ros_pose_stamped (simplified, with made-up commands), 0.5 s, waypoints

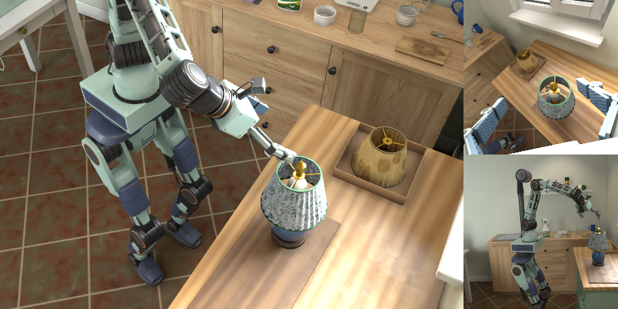R 563 -29 405, 35 62 -71, 88 -48 1, 138. Base. Camera 957 -636 1174, -43 49 -76, 75 66 0
pose: {position: {x: 0.5627, y: -0.0288, z: 0.4048}, orientation: {x: -0.795, y: -0.471, z: -0.331, w: 0.191}}
gripper: {position: 0.1380}
base: {forward: 0.0000, left: 0.0000, turn_left: 0.000}

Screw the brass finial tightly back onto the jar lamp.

finished: true
